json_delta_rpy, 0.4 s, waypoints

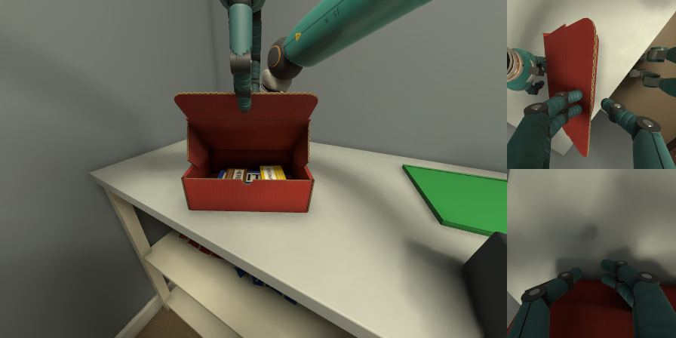R 653 11 885, 28 32 -91, -4 -94 -34, 27, tips 0 -22 146, 12 21 147, -12 22 146. L 456 11 1045, 14 0 -99, -99 2 -14, 27, tips 0 22 146, 12 -21 147, -12 -22 146. Base. Head 0 28. Camera 199 0 1065, 88 0 -47, 0 -100 0

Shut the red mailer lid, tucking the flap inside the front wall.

{"right": {"position": {"x": 0.0, "y": 0.1, "z": -0.8}, "rotation": {"roll": 0.0, "pitch": 0.0, "yaw": -0.1}, "thumb": {"thumb_x": 0.0, "thumb_y": -0.5, "thumb_z": -0.2}, "index": {"index_x": 0.0, "index_y": 0.0, "index_z": 0.1}, "middle": {"middle_x": 0.0, "middle_y": -0.6, "middle_z": 0.5}}, "left": {"position": {"x": -2.9, "y": -0.1, "z": -4.1}, "thumb": {"thumb_x": 0.0, "thumb_y": 0.6, "thumb_z": -0.2}, "index": {"index_x": 0.0, "index_y": 0.5, "index_z": -0.6}}, "head": {"pan": -0.1, "tilt": 0.0}}
